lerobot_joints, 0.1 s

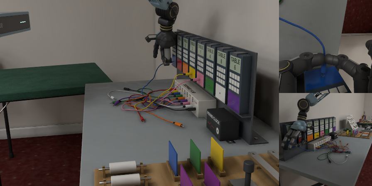R joints -3 71 44 77 -37 41 -54, 760 455 110, -3 31 -95, -19 93 31, 0, tips 0 -13 159, 30 94 177, 0 7 161, -30 94 176. Torso joints 628. Base. Camera 704 -1193 411, -5 96 -27, 100 4 -3
{"j1.pos": -2.8, "j2.pos": 70.8, "j3.pos": 43.9, "j4.pos": 76.6, "j5.pos": -37.1, "j6.pos": 40.5, "j7.pos": -53.8, "grip.pos": 0, "thumb_x.pos": 0.0, "thumb_y.pos": -12.7, "thumb_z.pos": 158.8, "index_x.pos": 30.3, "index_y.pos": 94.5, "index_z.pos": 176.6, "middle_x.pos": 0.0, "middle_y.pos": 7.2, "middle_z.pos": 161.3, "ring_x.pos": -30.3, "ring_y.pos": 94.5, "ring_z.pos": 176.5, "t1.pos": 628.5, "forward.pos": 0.0, "left.pos": 0.0, "turn_left.pos": 0.0}

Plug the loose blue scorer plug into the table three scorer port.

{"j1.pos": -2.8, "j2.pos": 69.8, "j3.pos": 43.4, "j4.pos": 77.3, "j5.pos": -37.9, "j6.pos": 39.1, "j7.pos": -53.3, "grip.pos": 0, "thumb_x.pos": 0.0, "thumb_y.pos": 7.2, "thumb_z.pos": 143.7, "index_x.pos": 30.3, "index_y.pos": 94.3, "index_z.pos": 176.7, "middle_x.pos": 0.0, "middle_y.pos": -23.7, "middle_z.pos": 136.2, "ring_x.pos": -30.3, "ring_y.pos": 93.5, "ring_z.pos": 176.7, "t1.pos": 628.6, "forward.pos": 0.2, "left.pos": 0.0, "turn_left.pos": 0.0}
